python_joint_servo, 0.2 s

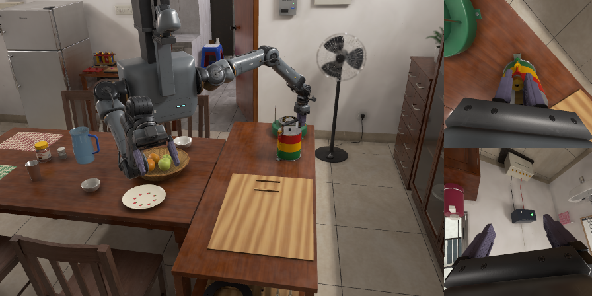R joints 49 -3 2 103 -16 -101 13, 674 -224 567, 78 0 -62, 0 100 0, 94. L joints 33 105 -124 59 0 44 -14, -47 850 189, 0 0 -100, 99 -11 0, 24. Torso joints 510. Base. Camera 1670 -490 1144, -80 38 -46, 44 90 -3
right.servo_j([0.856, -0.054, 0.040, 1.800, -0.282, -1.761, 0.233])
right.gripper.move(0.094)
left.servo_j([0.571, 1.835, -2.156, 1.030, 0.001, 0.760, -0.252])
left.gripper.move(0.024)
torso.move(0.510)
base.move(0.000, 0.000, 0.000)

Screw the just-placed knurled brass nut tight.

left.servo_j([0.421, 1.815, -2.108, 1.035, 0.145, 0.752, -0.580])
left.gripper.move(0.000)
